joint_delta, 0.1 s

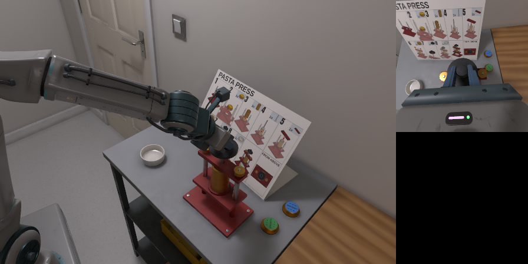R joints -47 12 -65 110 50 35 121, 604 -50 1144, 65 12 -75, 18 -98 0, 26. Torso joints 505. Camera 240 -465 1641, 43 63 -65, 84 -55 2

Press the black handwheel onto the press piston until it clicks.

R510505508505514496487487
